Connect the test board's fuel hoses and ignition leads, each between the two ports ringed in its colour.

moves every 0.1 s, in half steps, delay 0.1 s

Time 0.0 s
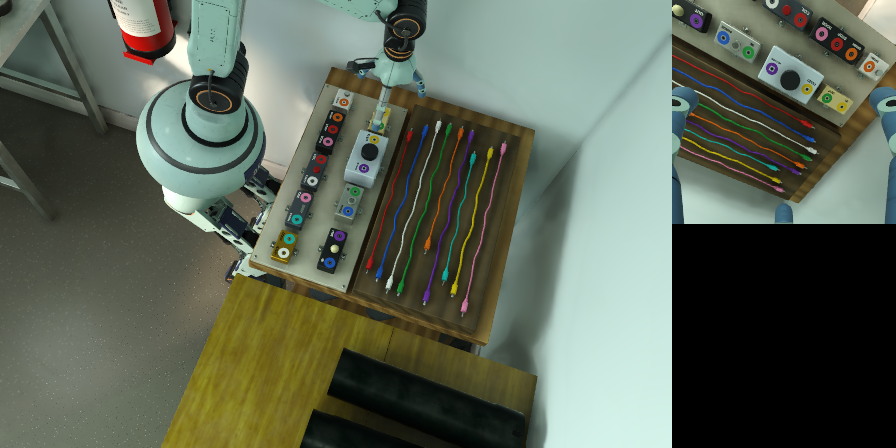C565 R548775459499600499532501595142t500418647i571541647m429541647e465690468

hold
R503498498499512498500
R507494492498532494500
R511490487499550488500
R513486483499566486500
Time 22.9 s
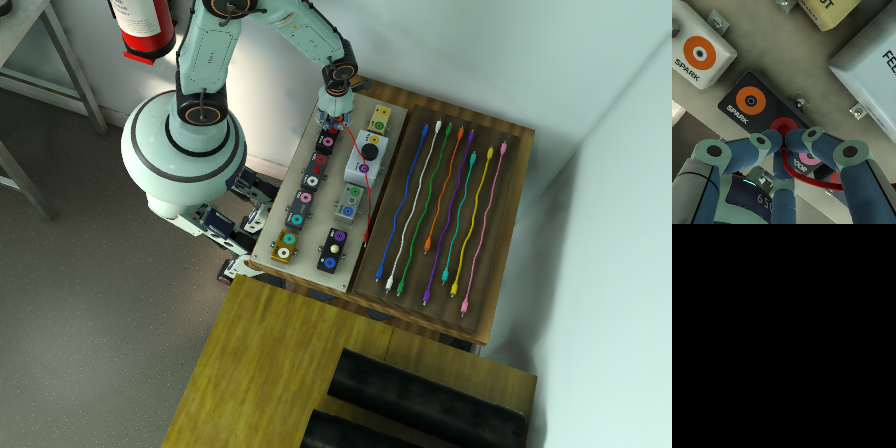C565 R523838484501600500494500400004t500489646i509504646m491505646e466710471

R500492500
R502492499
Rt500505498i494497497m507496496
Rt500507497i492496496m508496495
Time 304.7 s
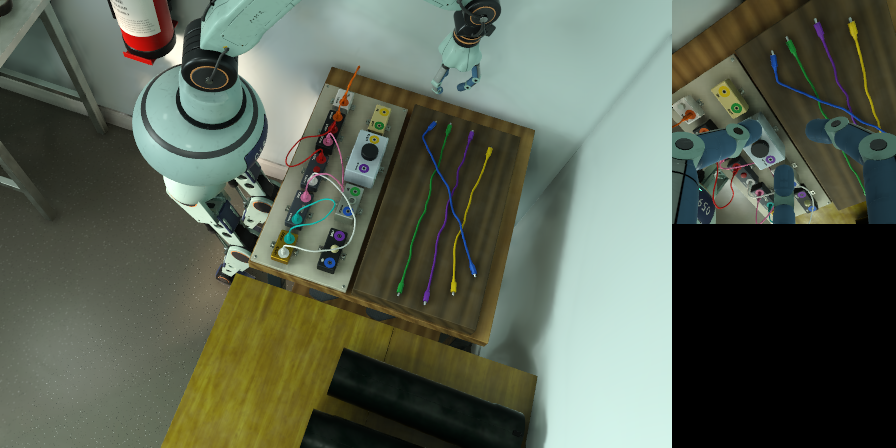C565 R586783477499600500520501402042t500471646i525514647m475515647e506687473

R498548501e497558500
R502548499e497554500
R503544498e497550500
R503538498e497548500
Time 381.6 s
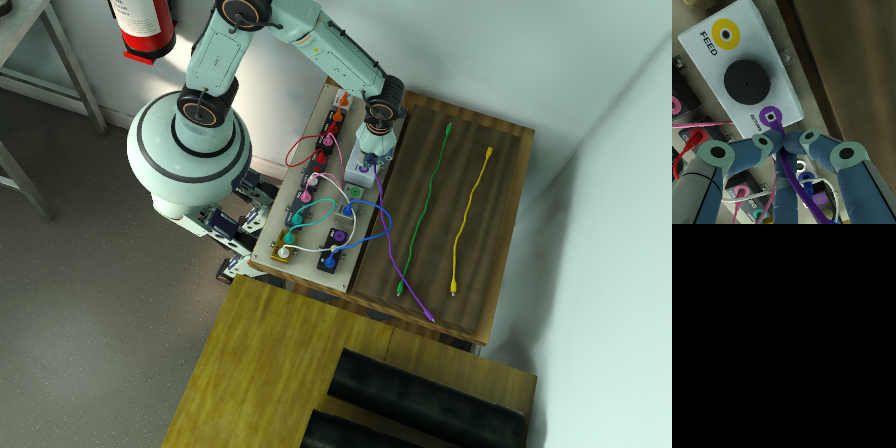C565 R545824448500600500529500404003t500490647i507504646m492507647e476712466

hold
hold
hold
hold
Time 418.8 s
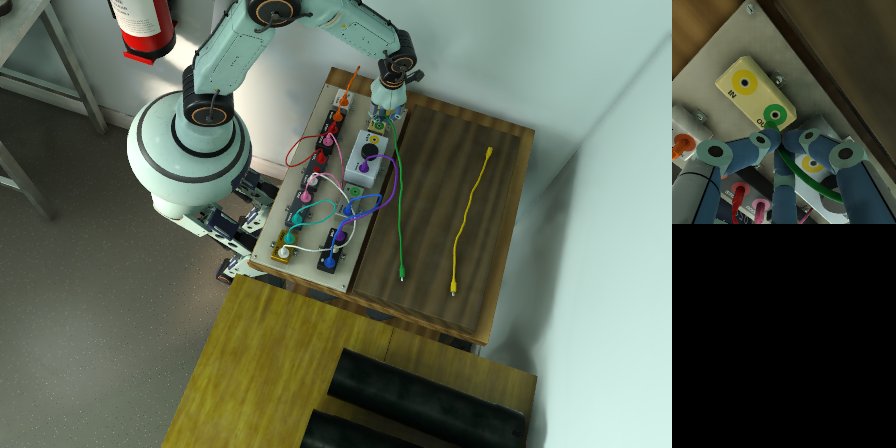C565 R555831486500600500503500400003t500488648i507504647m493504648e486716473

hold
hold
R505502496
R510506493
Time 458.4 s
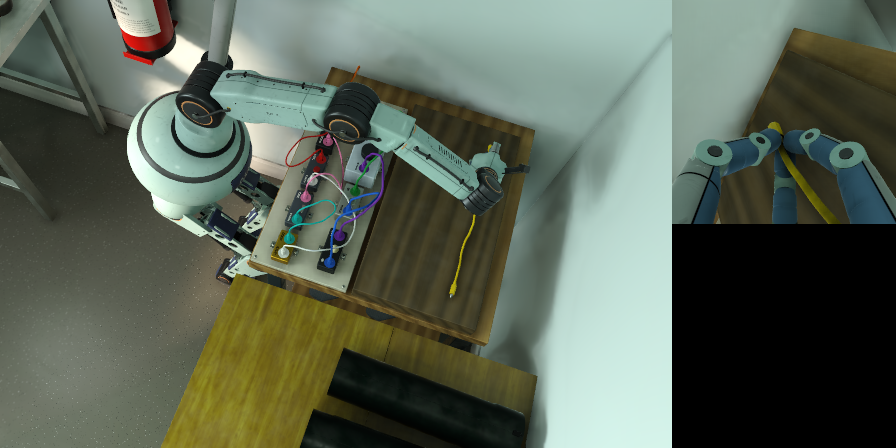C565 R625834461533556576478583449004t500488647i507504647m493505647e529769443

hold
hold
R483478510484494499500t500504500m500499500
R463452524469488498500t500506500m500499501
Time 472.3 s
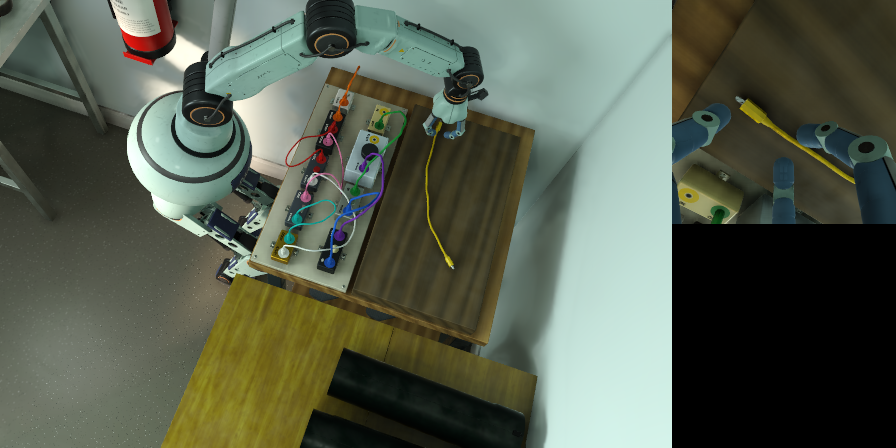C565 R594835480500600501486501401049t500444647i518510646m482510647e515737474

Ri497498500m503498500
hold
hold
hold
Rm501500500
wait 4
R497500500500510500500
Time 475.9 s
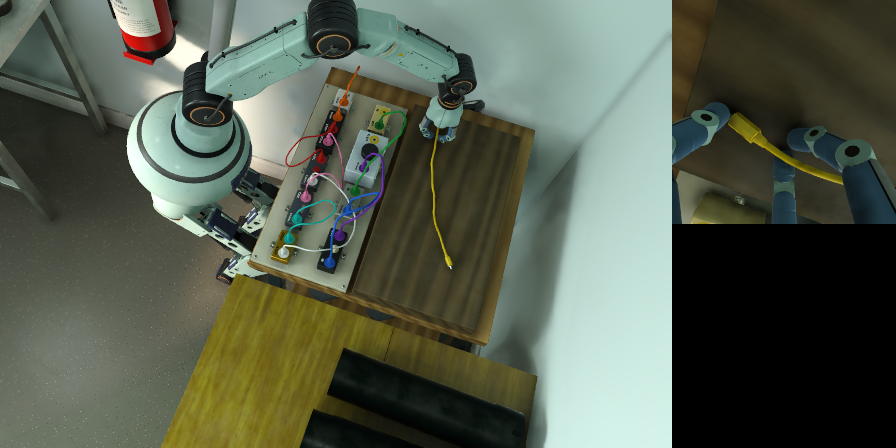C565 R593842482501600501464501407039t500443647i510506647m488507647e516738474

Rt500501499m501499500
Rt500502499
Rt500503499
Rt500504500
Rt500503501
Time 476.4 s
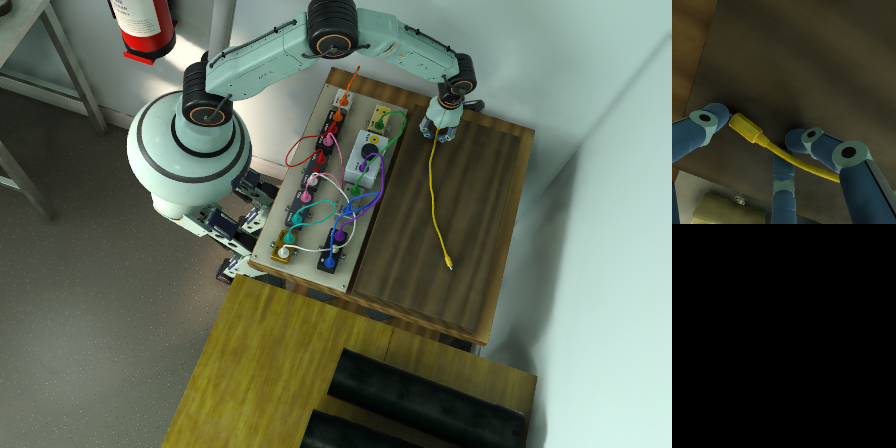C565 R593842482501600501464501407037t500443646i509505647m489506647e516738474

Rt500503502
R500502497509500498500t500502500i499499499m502499499
R497500492538500487500t500506500i494497497m506497497
R495498486565500474500t500507499i493496496m507496496
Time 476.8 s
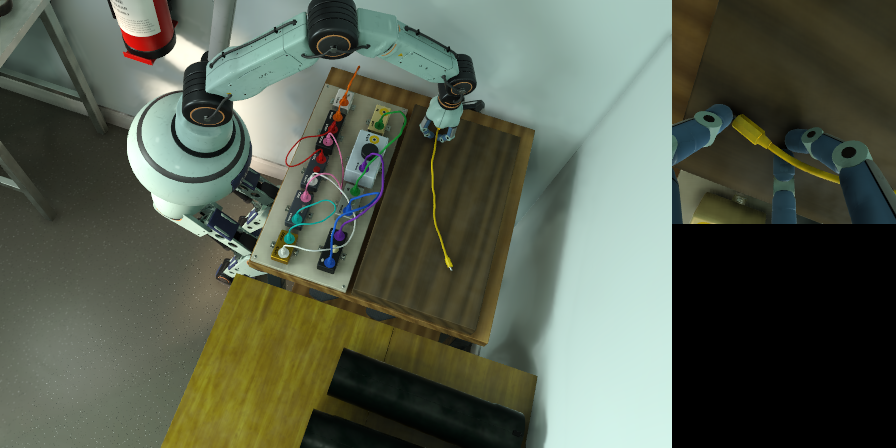C565 R593842482501600504465504407035t500446647i509505646m490506647e516738474

R494494482579502469500t500507500i493496497m506496497
R497494482582502467500t500506500i492496497m508496497
R499496486575500467500t500505500i503503502m498502502
R502498486563502471500t500505500m497504502
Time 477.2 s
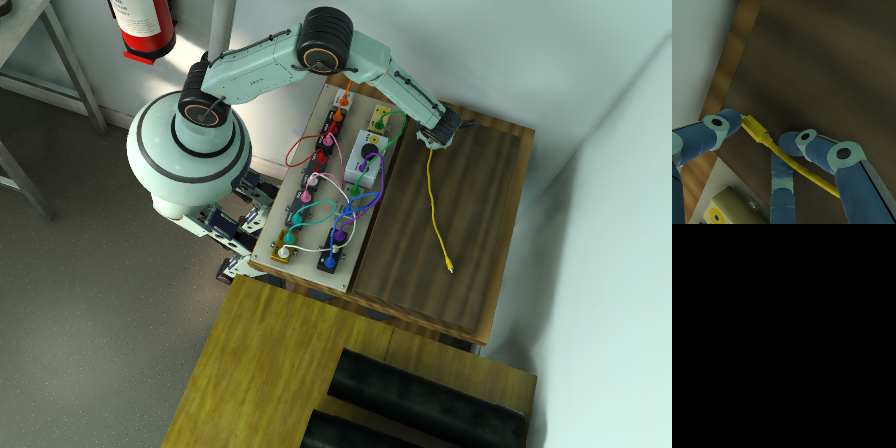C565 R592841481519582554470557424022t500454647i505501645m493502645e513736460

R500498490546502481500t500505500
R499498496523500491500t500505500
R500500500t500505500
Rt500505500
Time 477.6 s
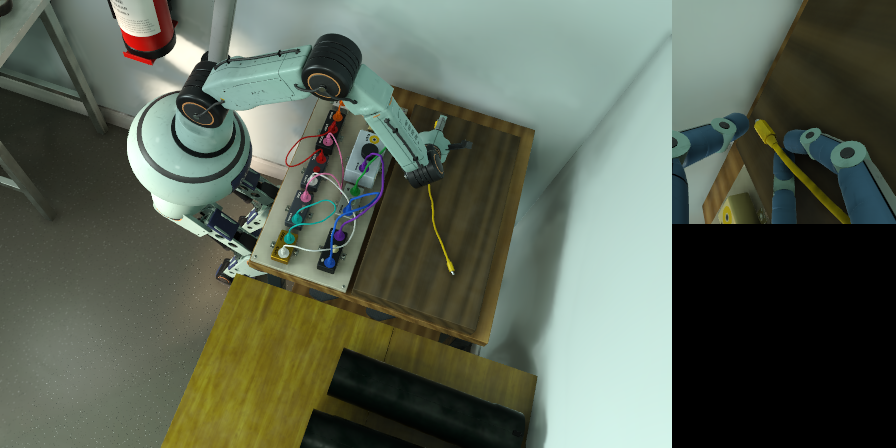C565 R592840479529556577480583448024t500460647i508504646m490506647e516743452

R500500500t500505500
Rt500505500
Rt500505500
Rt500505500
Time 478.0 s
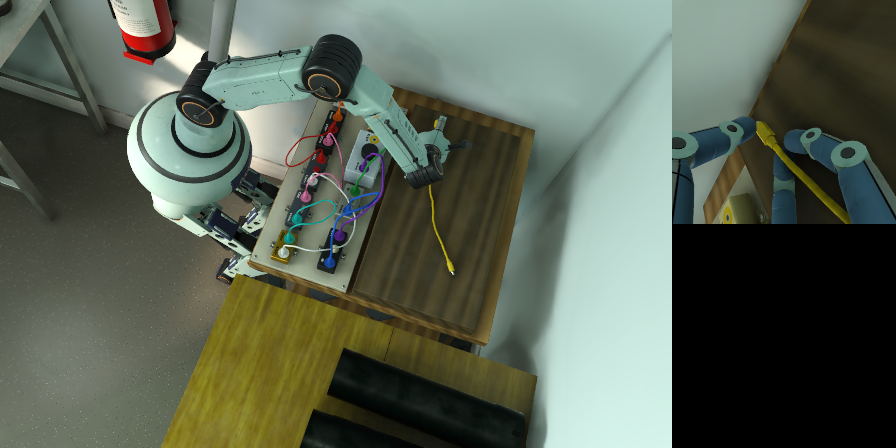C565 R592840480530556578480583448020t500467647i508504646m490506647e516743451

Rt500505500
Rt500505500
Rt500505500
R500498500t500505500
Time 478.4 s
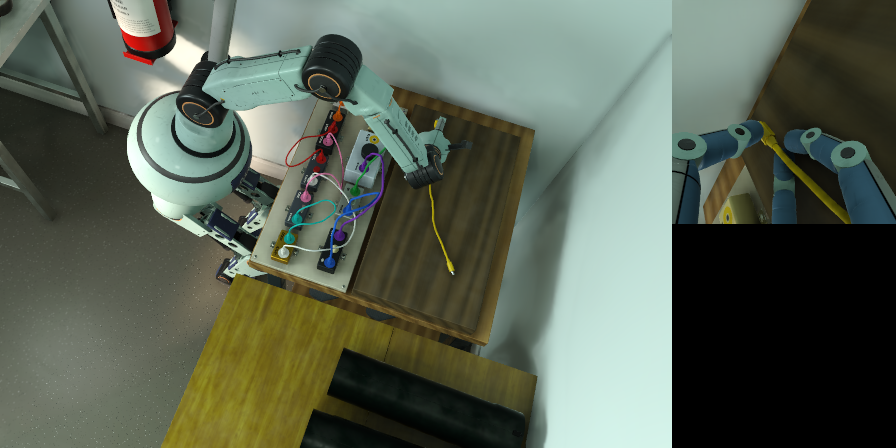C565 R592840480530556578480583448016t500473647i508504646m490506647e516743451

Rt500505500
Rt500505500
R500498500t500505500
R500492500t500505500
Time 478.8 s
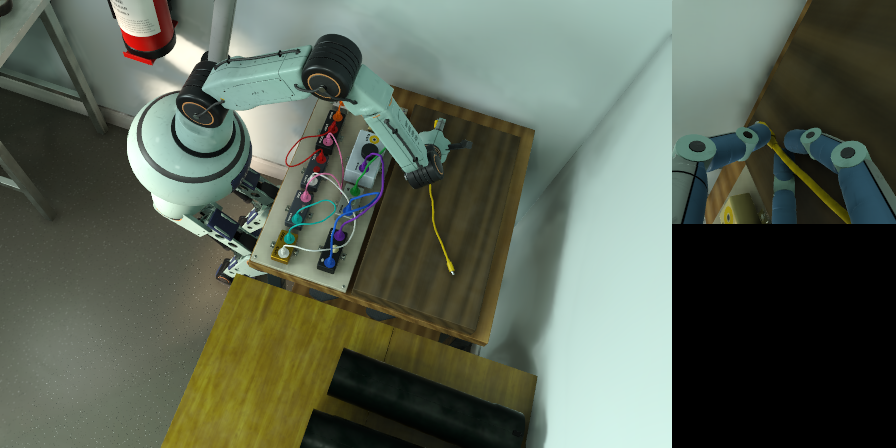C565 R592840480529556578480583448011t500480647i508504646m490506647e516743451

R500482500t500505500
R500472500t500505500
R500472500t500505500
Rt500501499i499499499m502498499
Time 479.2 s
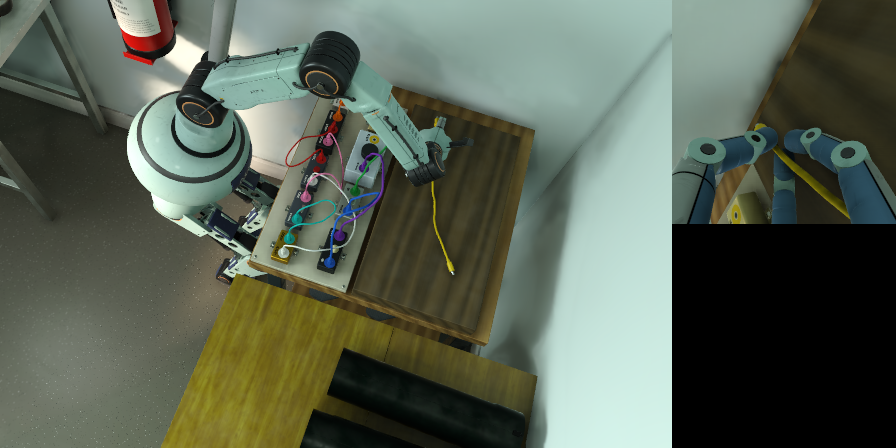C565 R592836480530556578480583448007t500486647i508504646m490506647e514741452

R500496500t500504497i493496496m508495496
Rt500506497i492495496m509494495
Rt500504499i495497498m506496497
Rt500504499
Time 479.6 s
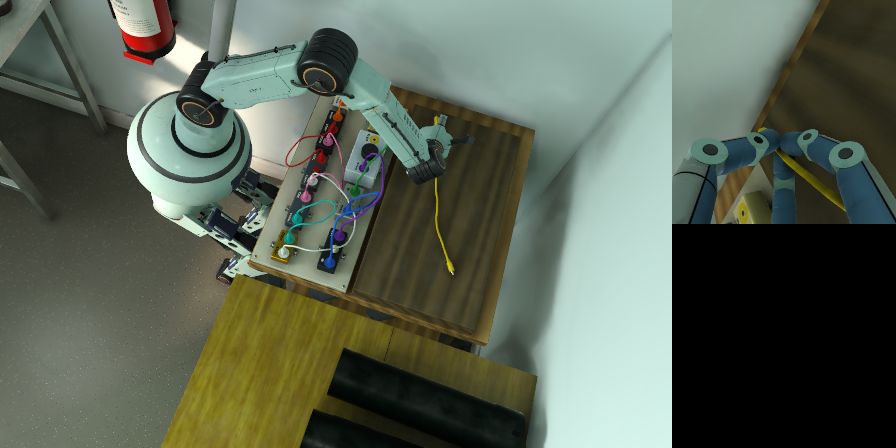C565 R592834480530556578480583448002t500488646i505502644m492505646e514740452

hold
Rt500502501i502502502m502499500
Rt500504501m503498500
hold
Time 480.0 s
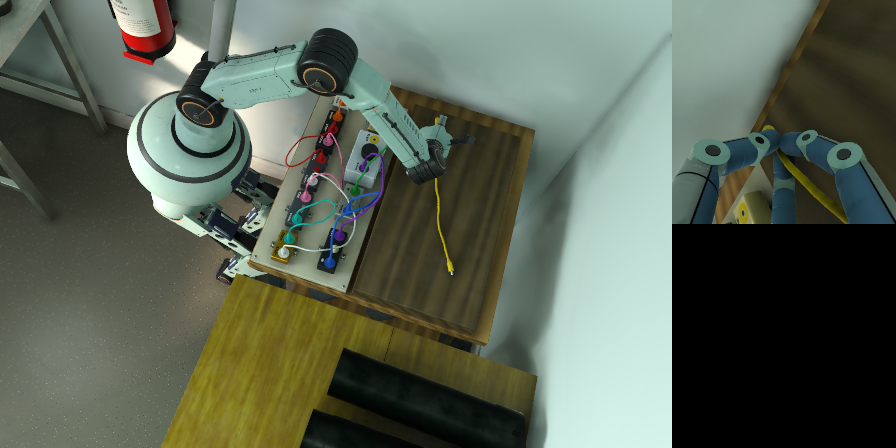C565 R592834480530556578480583448002t500489647i505502645m491505647e514740452

Rt500505499m502497499
Rt500504498m502497499
Rt500503497m502495498
Rt500501498m502493497
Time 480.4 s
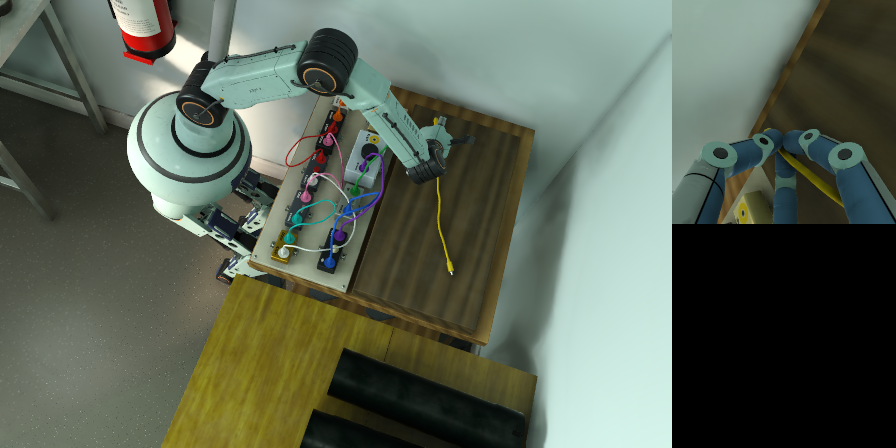C565 R592834480530556578480583448003t500490648i507504647m492507648e514740452

Rt500500498m502492497
Rt500501498m503492497
Rt500503497m504492496
Rt500506497m505493496
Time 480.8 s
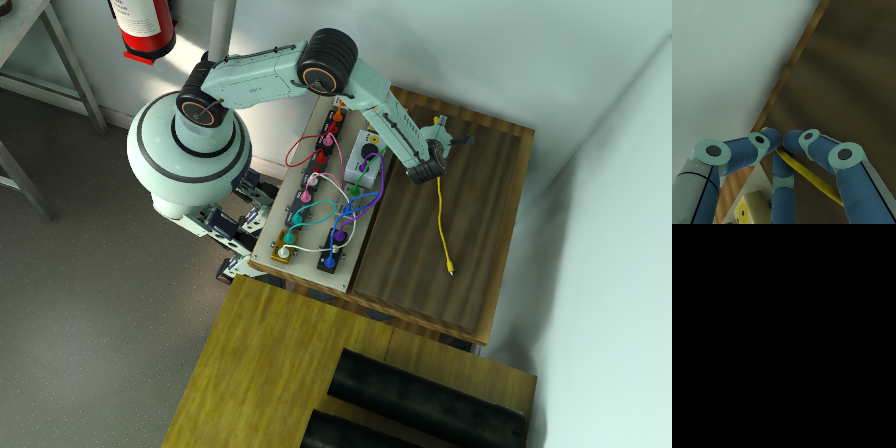C565 R592834480530556578480583448004t500488647i507504647m492504647e514740452

Rt500508498m505495497
Rt500505500m506496497
Rt500505500m506496497
hold
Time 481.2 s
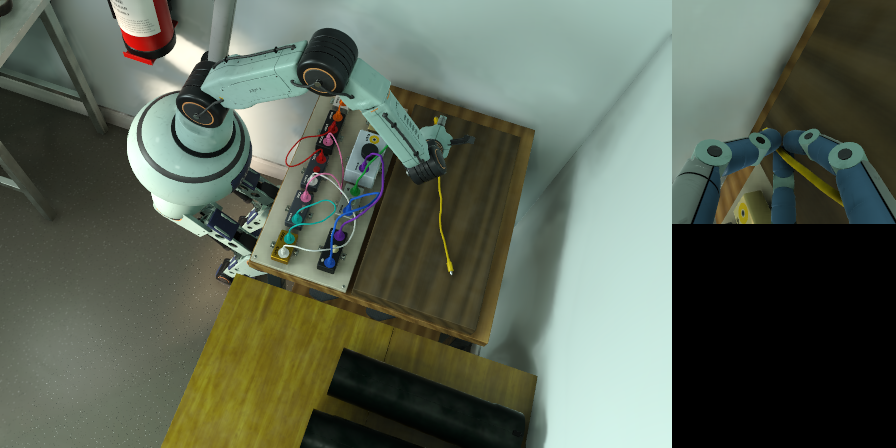C565 R592834480530556578480583448003t500489647i507504647m492505647e514740452

R502504499496492501500
R502508499491482502500
R504514502487472502500t500500498m501497498
R504520502484462502500t500499499
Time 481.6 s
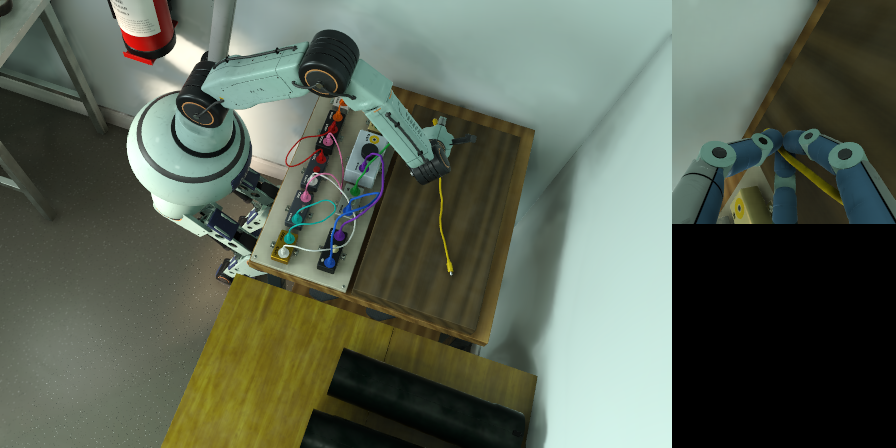C565 R592835479524558578483581444003t500490648i507504647m492506648e515741452

R504518502487462502500t500499499m501496498
R503514500491468502500t500501498m502497498
R501510502494478502500t500504498m502498499
R501506502497486502500t500506498
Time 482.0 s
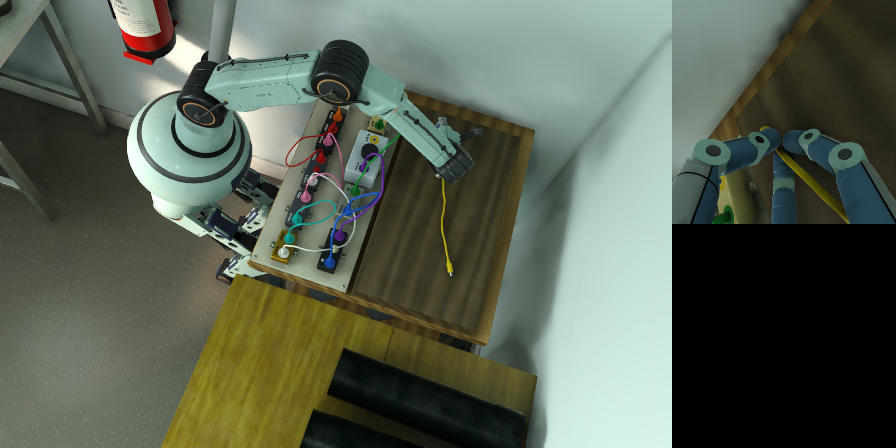C565 R592839480503566575498575434004t500488647i507504647m491505647e521749453

R501504502t500507499m502499500
R500502500500498500500
Rt500507499m503496499
Rt500506498m502496499
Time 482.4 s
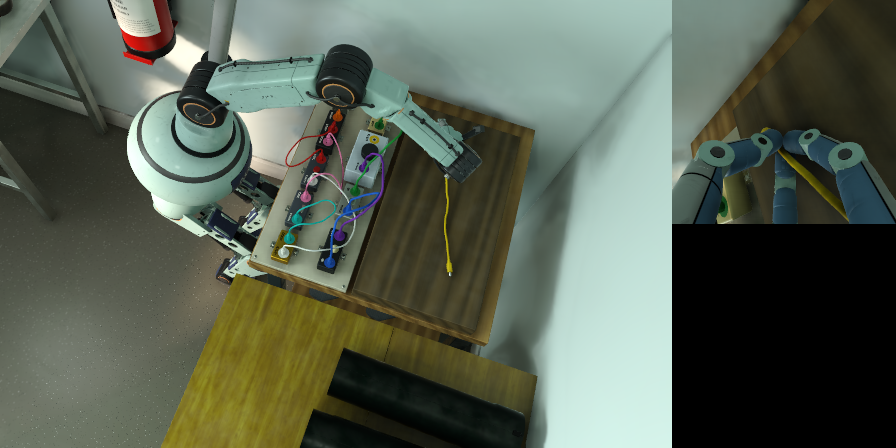C565 R592840480498567574501574433003t500490647i507504647m492507648e523751453

Rt500499498i503502500m497501500
Rt500496499m497501500
Ri503502500m497501500
Rt500496499i503502500m497502500
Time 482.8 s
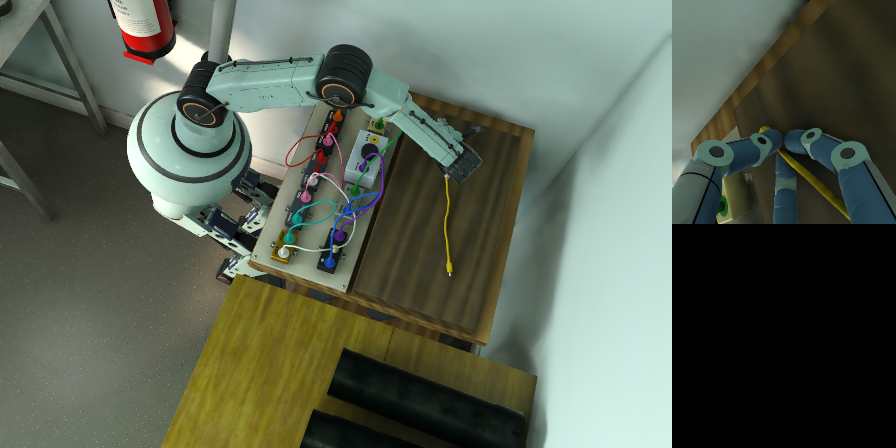C565 R592840480498567574502574433007t500489647i509505647m490508648e523751453

Rt500496500i503502500m497501500
Rt500495500i503502500m497501500
Rt500493501i503501500m496501500
Rt500493501i503501500m496501500
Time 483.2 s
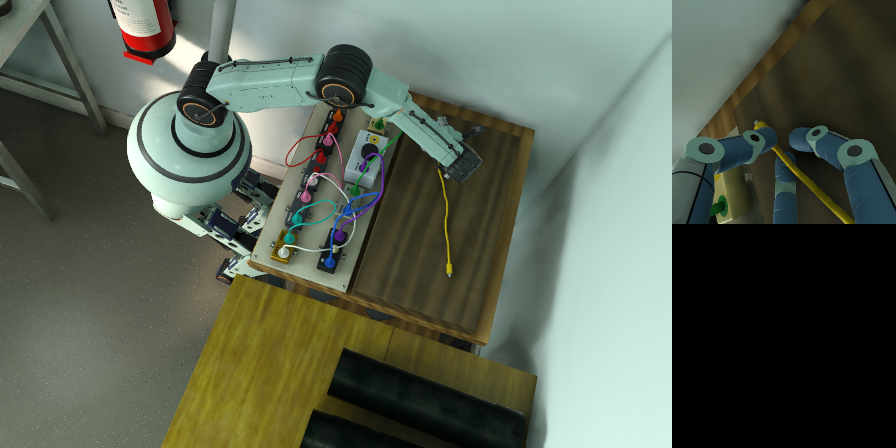C565 R592840480498567574502574433015t500484646i512507647m486509648e523751453

Rt500493501i503502500m496501500
Rt500493501i503502500m497501500
Rt500493501i503502500m497501500
Rt500493501i504502500m497501500
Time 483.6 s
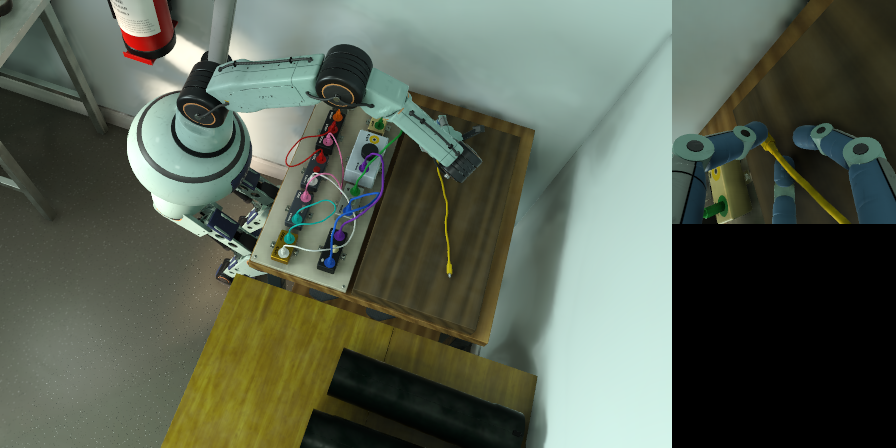C565 R592840480498567574502574433027t500475648i515509647m482511648e523751453

Rt500493500m498501499
Rt500493500
Rt500493500m500500499
Rt500492500
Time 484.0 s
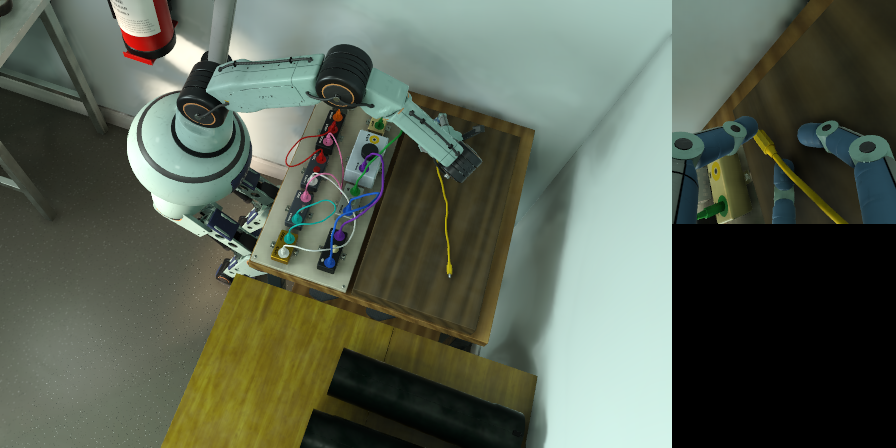C565 R592840480498567574502574433037t500466648i519511647m480512648e523751453

Rt500492500m501499499
R500500500497498500500t500492500
R496498501486496498500t500492500
R491494502470494497500t500493499
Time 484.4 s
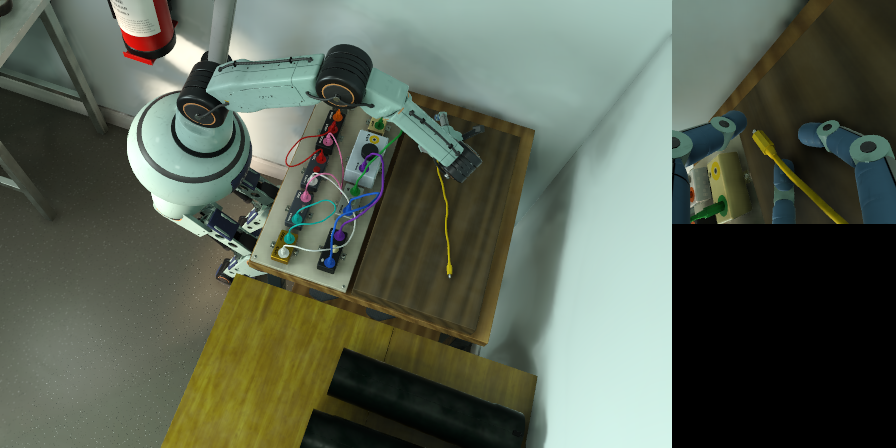C565 R592840480497567574502574433043t500456648i519511647m480511647e523751453

R487492502458492496500t500493499
R487492502450490497500t500493499
R488492501448490496500t500495499
R491494502448490496500
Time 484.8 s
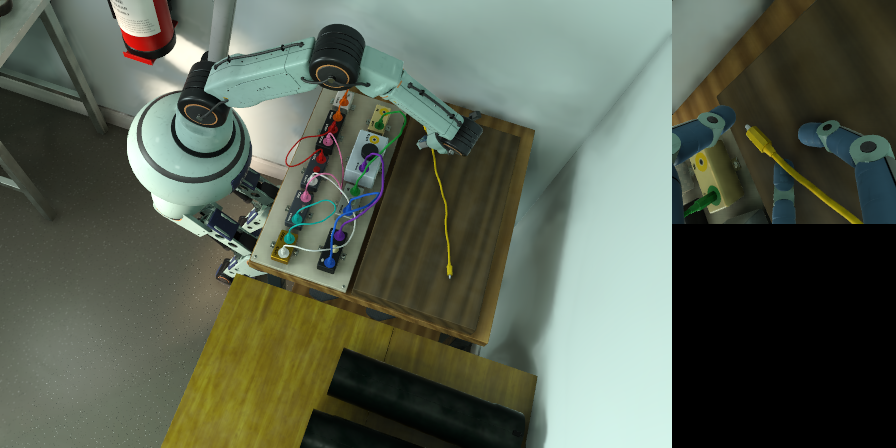C565 R590839479496585552508552415049t500447647i519511647m480511646e518742460

R495494504449492495500
R499492506451494494500
R501486504456494495500
R501484502468496496500
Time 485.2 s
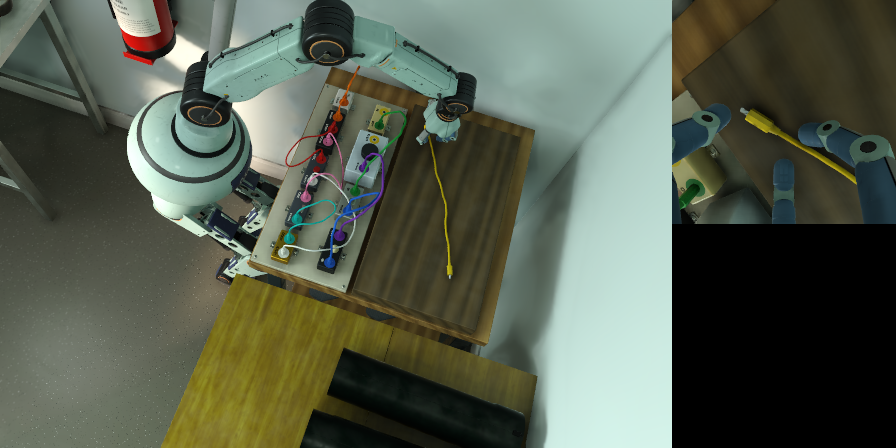C565 R589838479498599516516517403051t500444647i519511647m480511646e513735469

R500486500483498497500
R500490500
hold
R500498500
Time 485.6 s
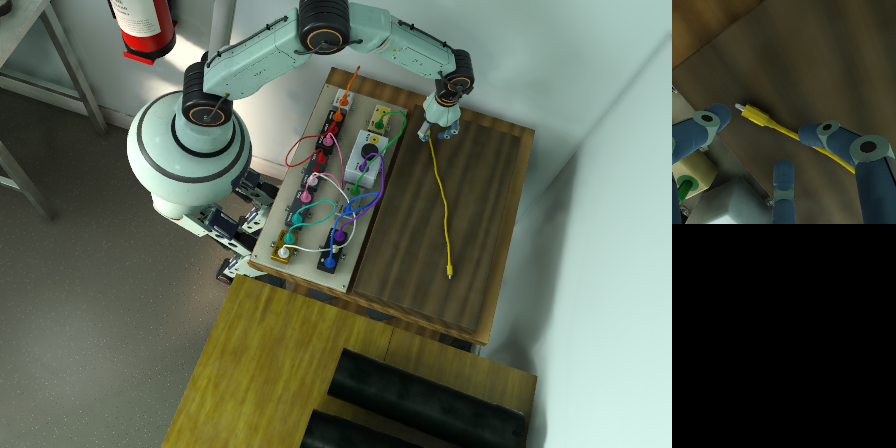C565 R589835478500600501518501402051t500444647i519511647m480511646e511733473

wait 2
Ri497498500m503498500
hold
Ri496498500m503498500
Rm503499500
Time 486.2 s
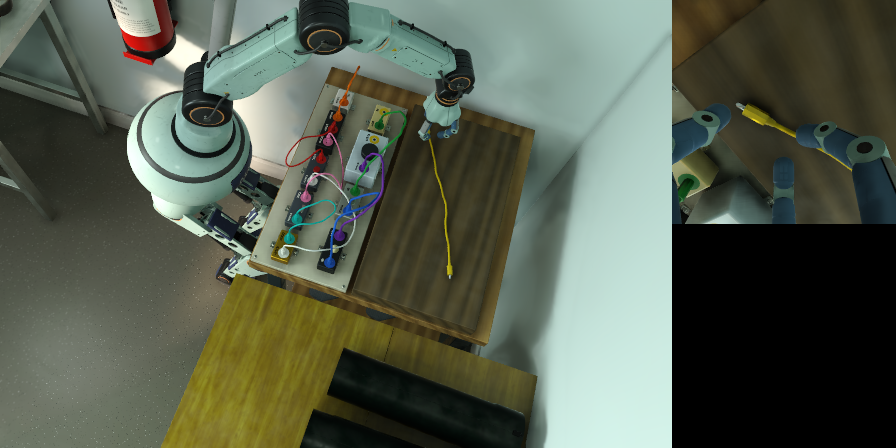C565 R589835478500600501518501402048t500444647i517510647m483510646e511733473

Rm502499500
hold
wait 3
R500512497500502500500
R500526493500504500500
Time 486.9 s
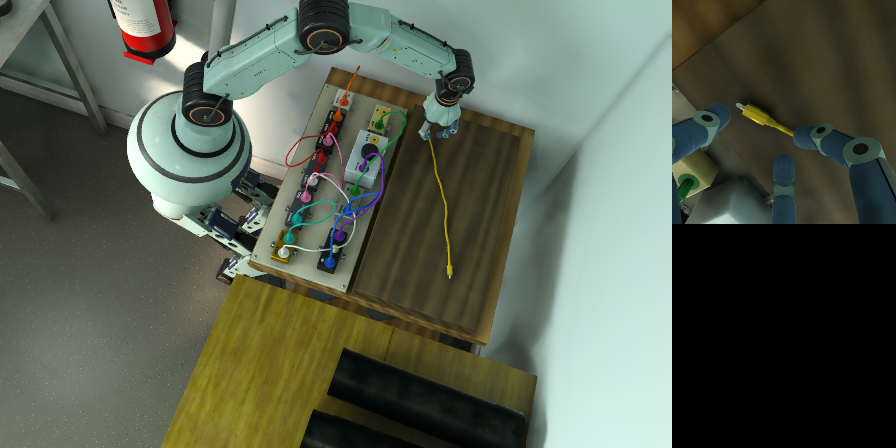C565 R589835478500600501518501402044t500444647i515509647m485509646e511733473

R501528494
R499522498
R498516501
R500512503
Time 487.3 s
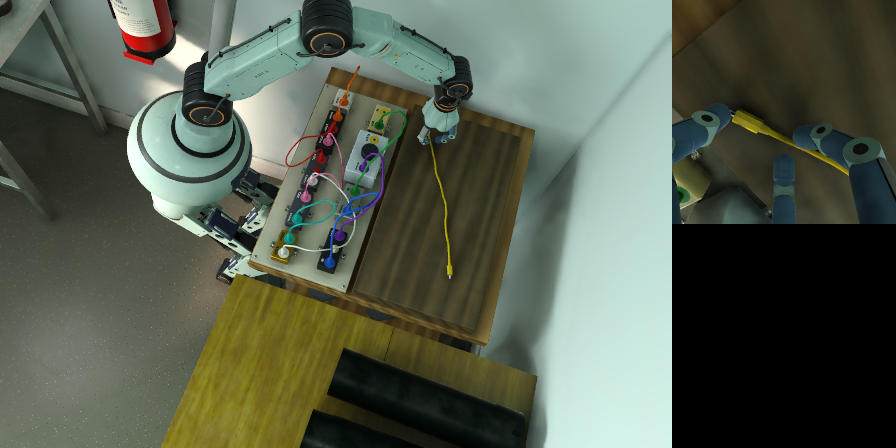C565 R589840478500600501516501401044t500444647i515509647m485509646e513735472

R501508504
R500508503
hold
R500502500t500499500
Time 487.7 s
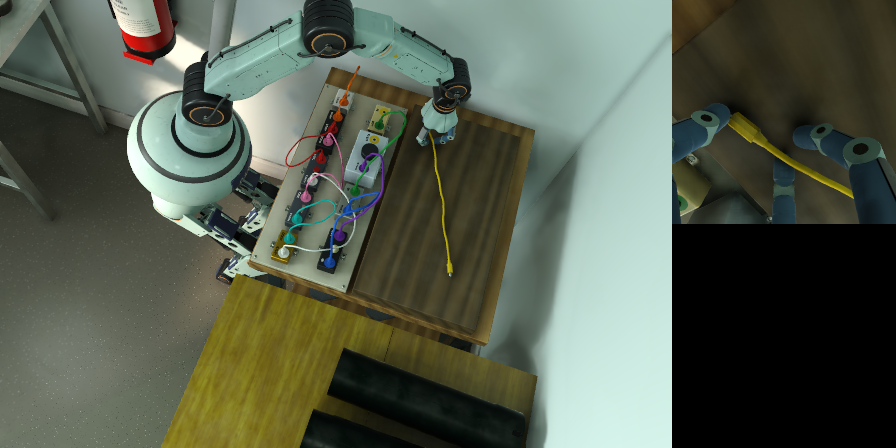C565 R589842478500600502516502401045t500444647i515509647m485509646e514736473

hold
Rt500499501
Rt500500501i497498500m503498500
Rt500501501
Rt500503500i497498500m503498500
Rt500504500i497498500m503498500
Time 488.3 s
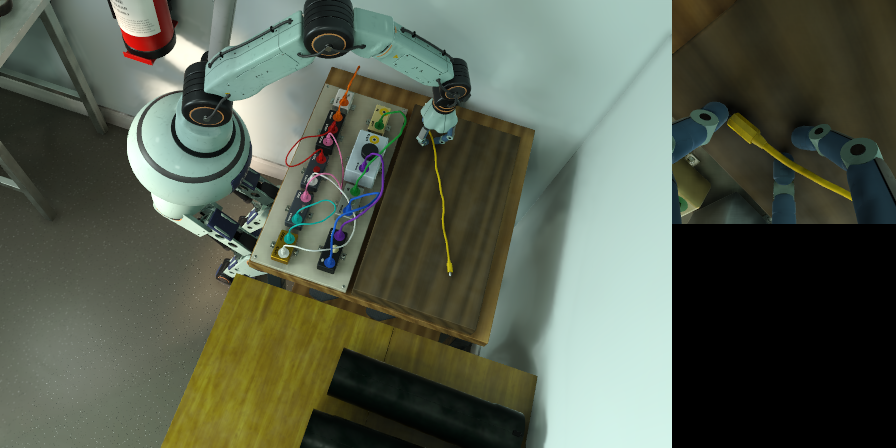C565 R589842478500600502516502401043t500442647i513508647m487507647e514736473

Rt500505499i497498500m503498500
Ri497498500m503498500
Rt500502499m502499500
Rt500499500i498499500
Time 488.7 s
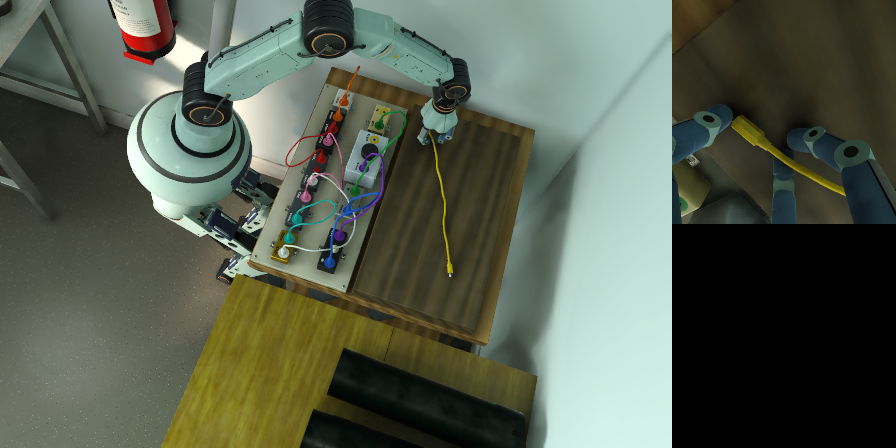C565 R589842478500600502516502401035t500446646i510506647m490505647e514736473

Rt500496500i498499500
Rt500495500i498499499
Rt500495500
Rt500499500i499500499
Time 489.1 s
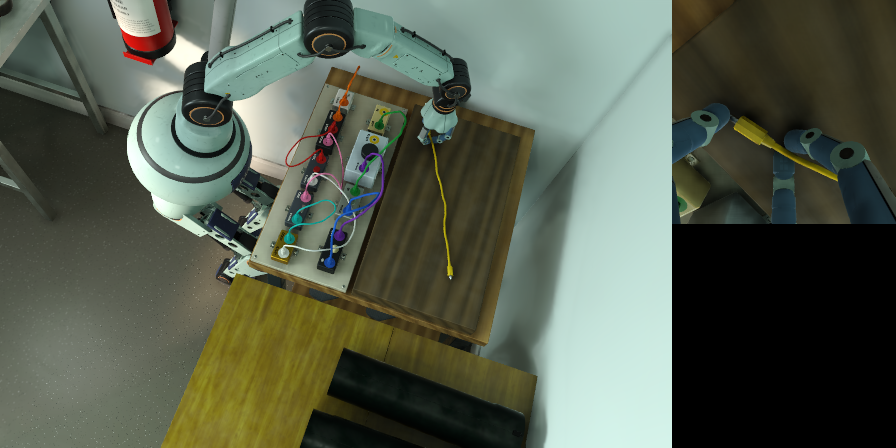C565 R589842478500600501516501401035t500443646i508504647m491505647e514736473

Rt500502500i501501500m501500500
Rt500503500
R500500500507500502500t500508500
R500500493540500508500
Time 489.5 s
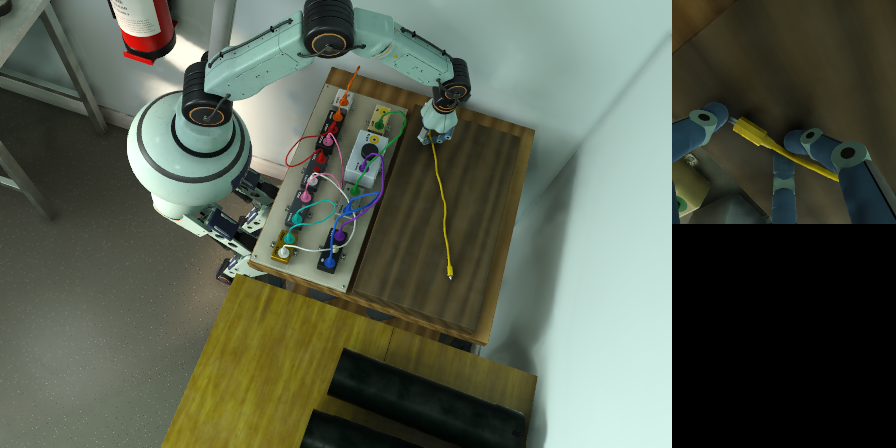C565 R589842478500600501516501401035t500443646i508505646m492505647e514736473

R501498484579500514500t500506500
R505496479597500513500t500505500m499500500
R509496481598500512500t500505500
R505496486583500509500t500505500
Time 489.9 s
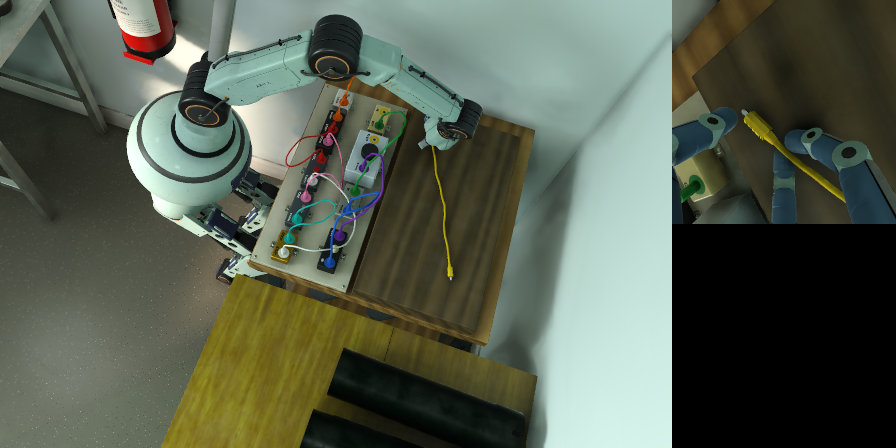C565 R588842477491588547513548413030t500451646i508505646m492505646e519744461

R503498490562500507500t500505500
R501500494538500504500t500505500
Rt500505500
Rt500504500
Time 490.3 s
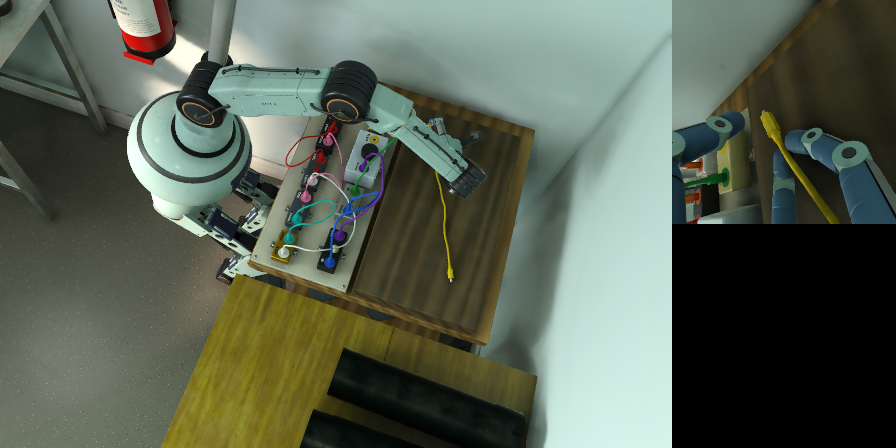C565 R589840476487557581509582444026t500457646i508505646m492505646e527760449

Rt500504500
Rt500504500
Rt500504500
R500498500t500505500
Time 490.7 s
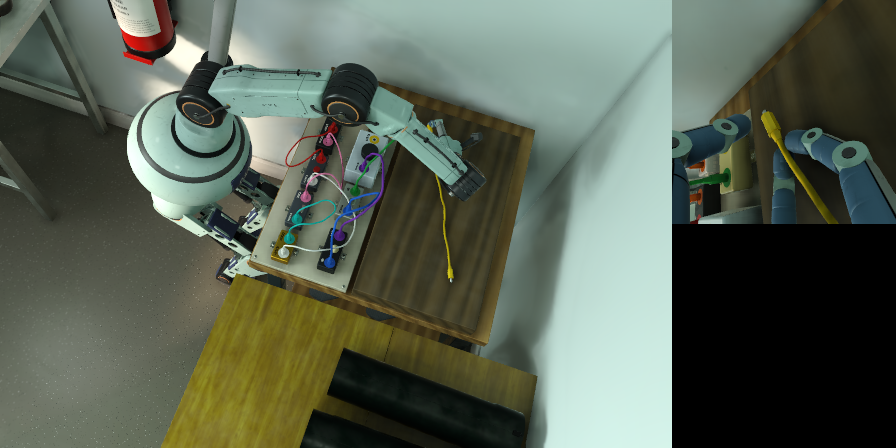C565 R589840476487556582509583445022t500462646i508505646m492505646e527760449

Rt500504500
Rt500505500
Rt500505500
Rt500505500
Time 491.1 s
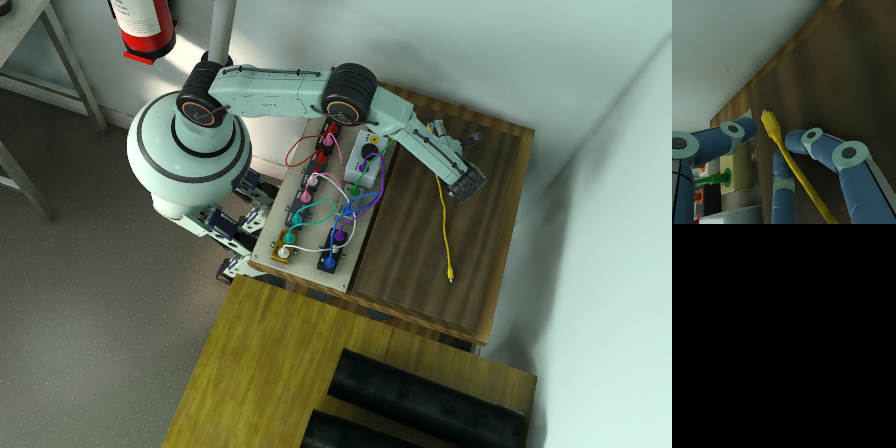C565 R589840476487556582509583445019t500468646i508505646m492505646e527760449

Rt500505500
Rt500505500
R500498500t500505500
R500494500t500505500
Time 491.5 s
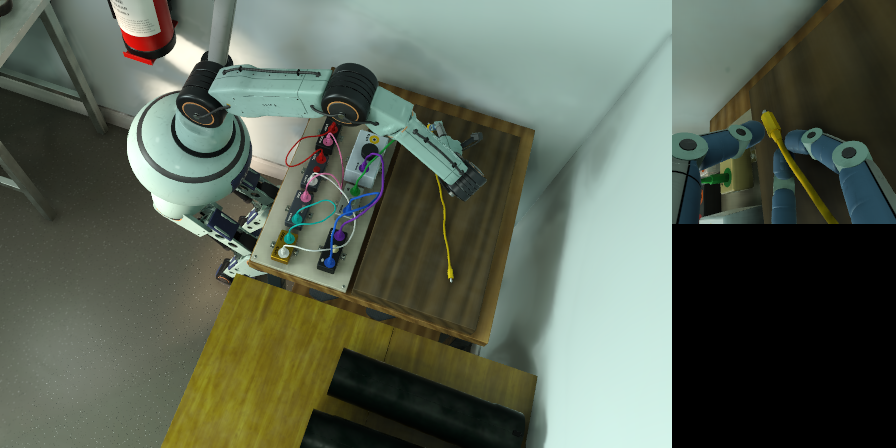C565 R589840476487556582509583445014t500474646i508505646m492505646e527760449

R500488500t500505500
R500478500t500505500
R500470500t500505500
R500478500t500505500
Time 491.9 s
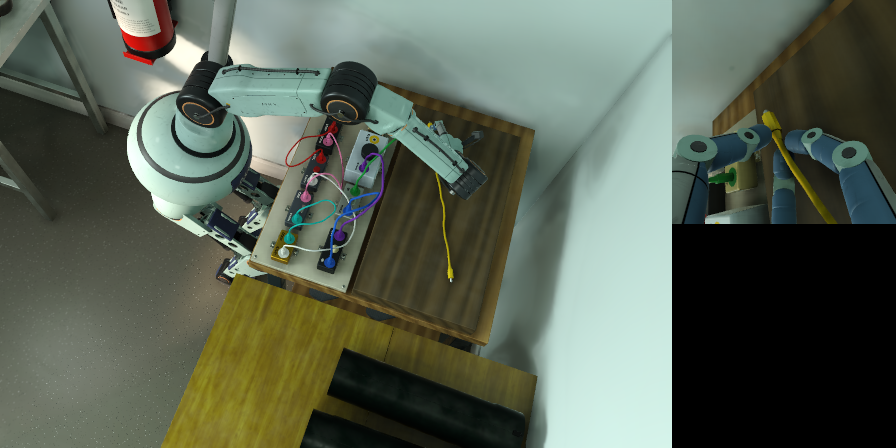C565 R589837476487556582509583445010t500481646i508505646m492505646e526759449

Rt500505500
R500498500t500505500
Rt500505500
Rt500502499i497498499m504498499
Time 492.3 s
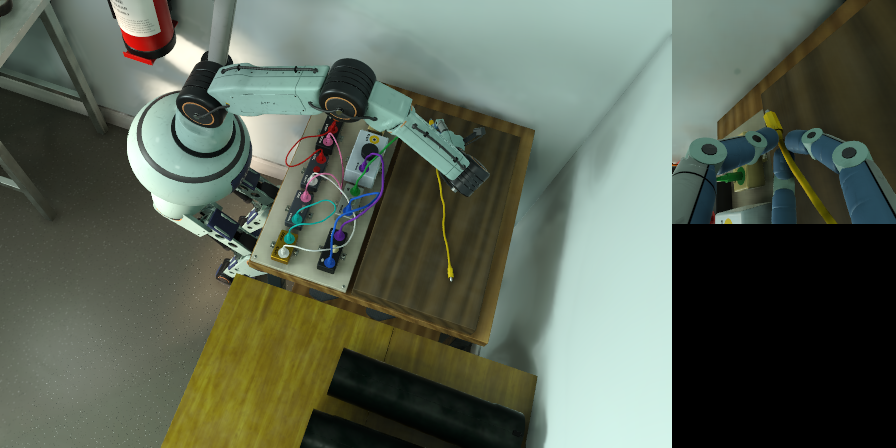C565 R589834476487556582509583445006t500487647i508505646m491505646e525757449

Rt500503500i499499500m502499500
Rt500505499
Rt500504500
Rt500505499
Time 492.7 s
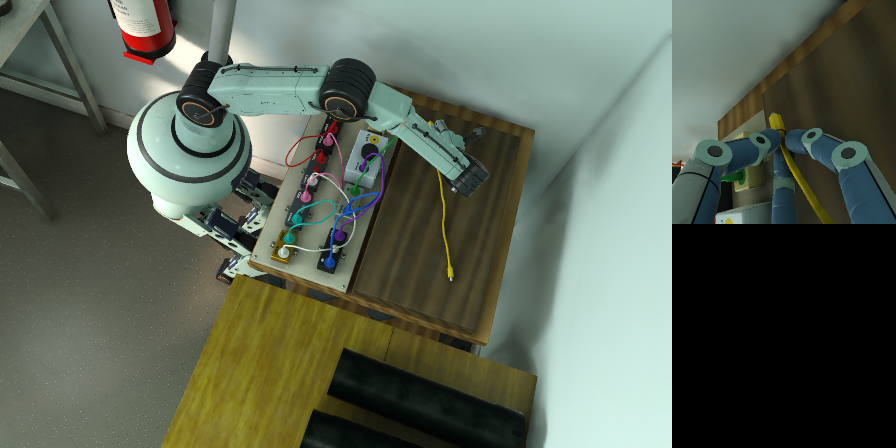C565 R589834476487556582509583445004t500489647i508506647m492505647e525757449

Rt500505499
Rt500505498
Rt500504497
Rt500500498
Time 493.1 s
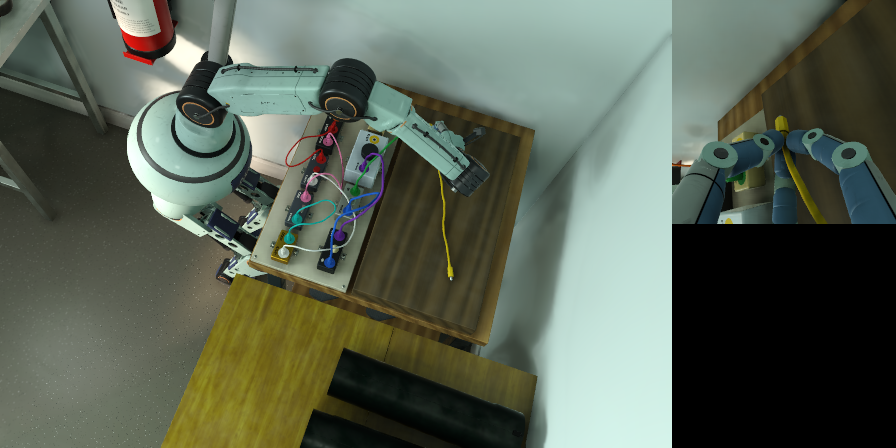C565 R589834476487556582509583445004t500491648i508506647m492506647e525757449

Rt500499498
Rt500500499
Rt500501500
hold
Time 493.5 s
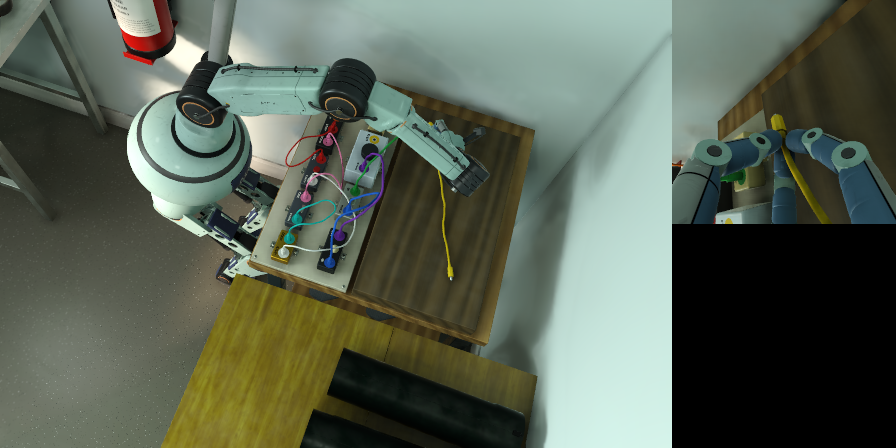C565 R589834476487556582509583445004t500489646i509505647m492505647e525757449

Rt500501500
hold
R500498503496500501500
R498492511483498497500
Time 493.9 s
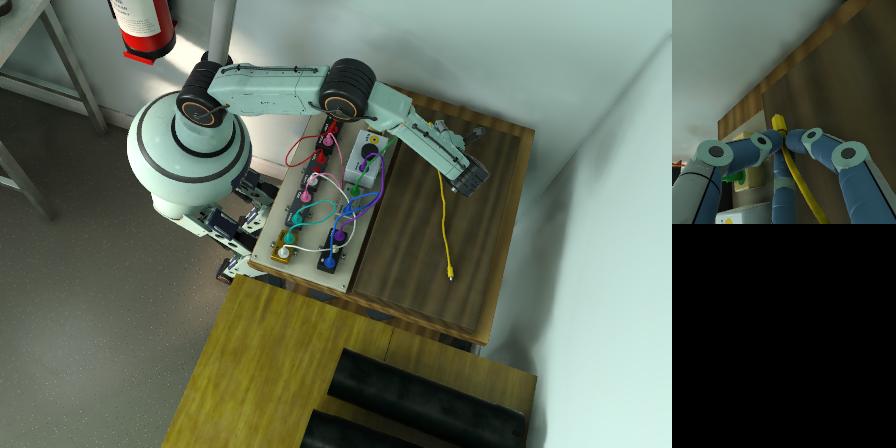C565 R589834476487556582509583445004t500490647i509506647m492505647e525757449

R498486521470498492500
R495480531456496490500
R494476536447494489500
R496476538445494489500
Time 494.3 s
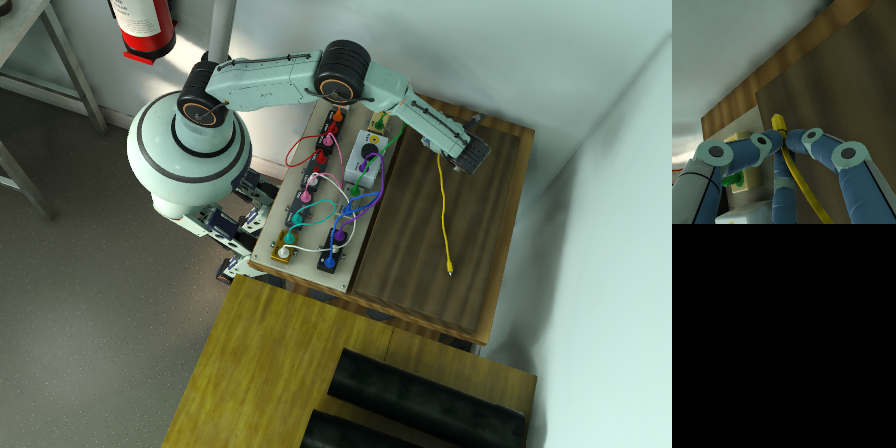C565 R589832480488572568514569429004t500490647i509506647m492505647e521747456

R491476541444494491500
R478480544447494492500
R464484549447494489500
R449490549452494488500
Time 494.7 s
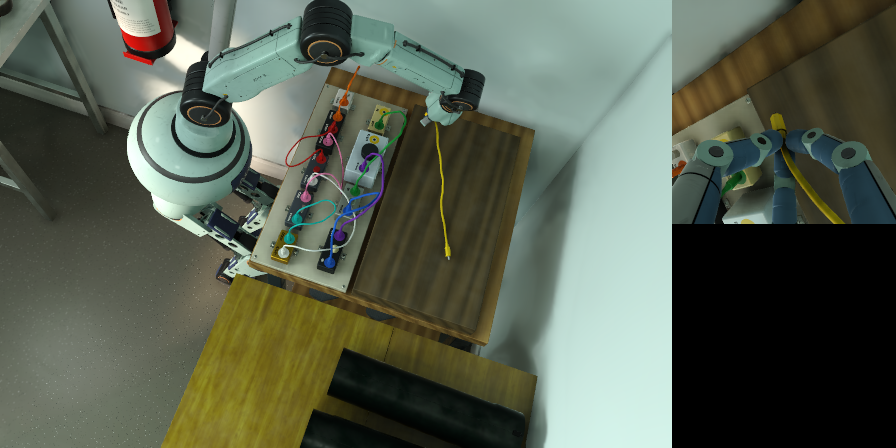C565 R586828488492594533522534409004t500490647i509506647m492505647e511734469

R439494549459494491500
R435496543467494492500t500501500
R432498535474496495500
R428498523t500502500
